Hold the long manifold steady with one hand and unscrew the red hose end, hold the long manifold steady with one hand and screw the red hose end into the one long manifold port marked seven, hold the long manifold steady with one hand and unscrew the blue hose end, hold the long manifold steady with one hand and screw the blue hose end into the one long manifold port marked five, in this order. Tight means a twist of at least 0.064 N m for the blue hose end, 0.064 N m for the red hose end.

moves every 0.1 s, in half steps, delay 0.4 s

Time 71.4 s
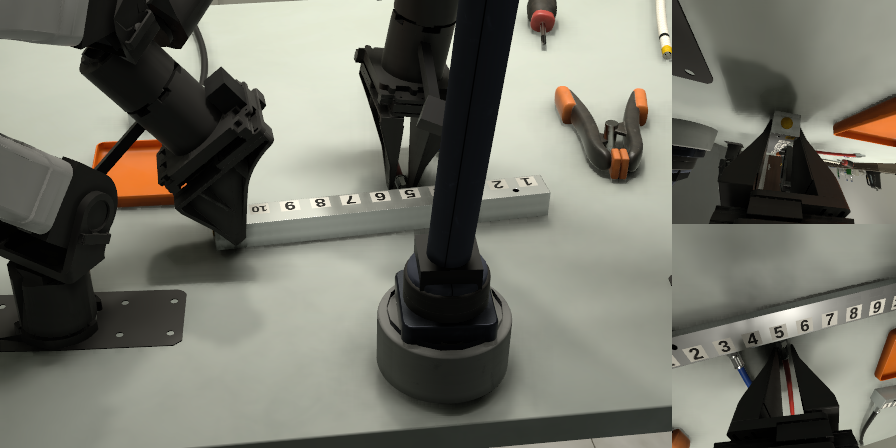C536 R514645463487599495402486485018 L480644448564576509485501599030

hold
hold
hold
hold
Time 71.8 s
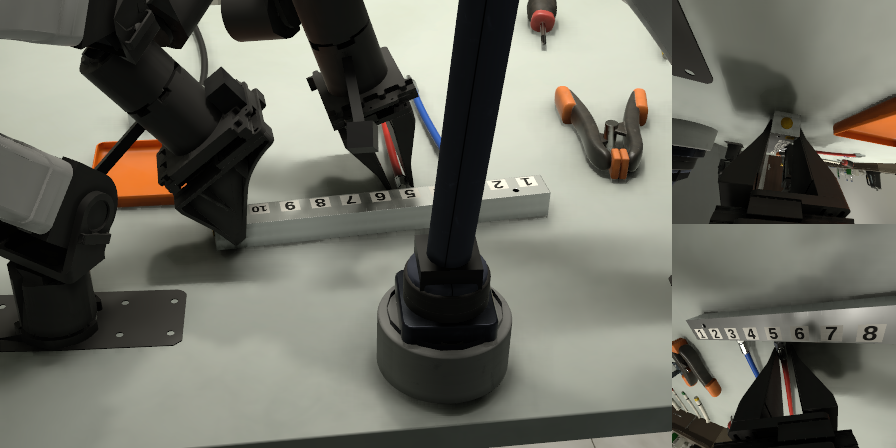C536 R516645463533595502407532484011 L480644448564576509485501599030

R492502500495498516500
R492500504492498534500
R490498504489498562500
R490498506486500581500
R492494510485500601500
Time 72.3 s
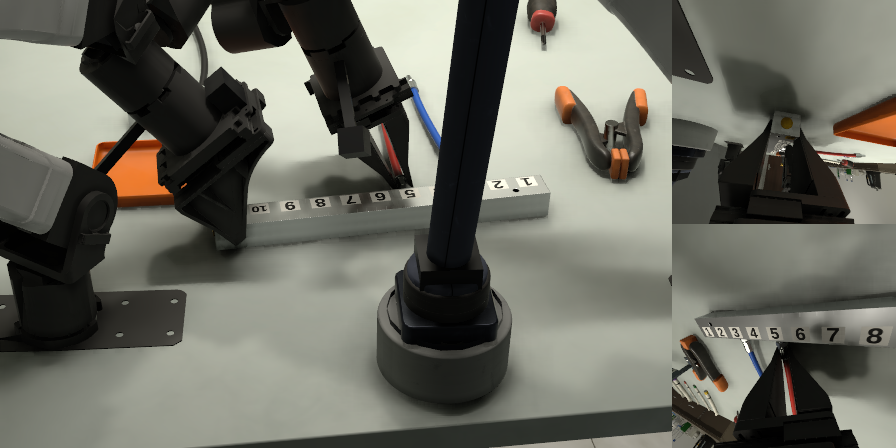C536 R516645463536593502408536485010 L480644448564576509485501599030

R493492512487500609500
R497490514489500610500
R499490514491502600500
R501490516494504580500
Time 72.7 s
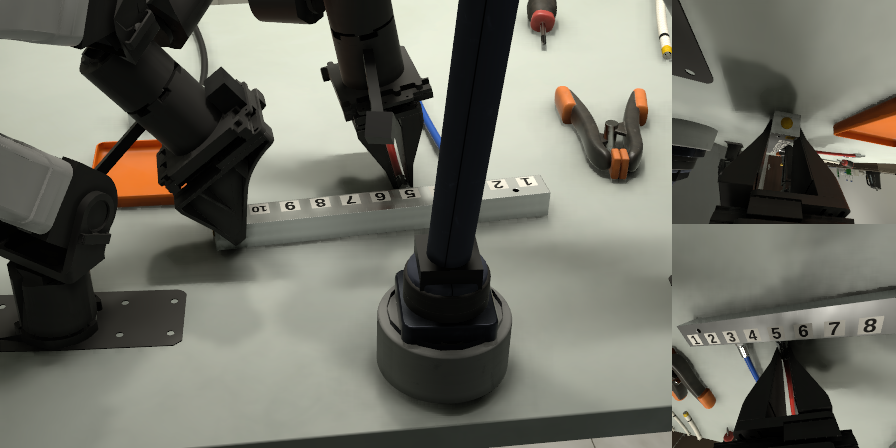C536 R516645463510599497402510485010 L480645448564576509485501599030

R501492518499504558500
R501494518502504534500
hold
hold
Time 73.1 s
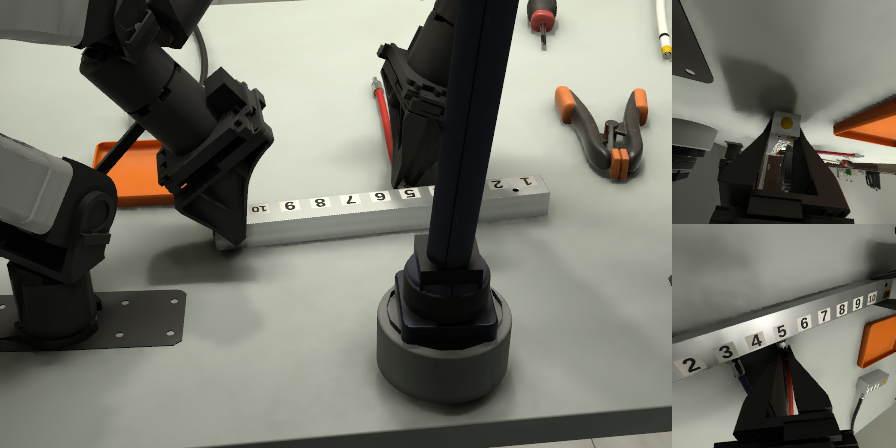C536 R515644464450586487415449488010 L480645448564576509485501599030

hold
hold
R500494508509504488510
R498492500511502473508
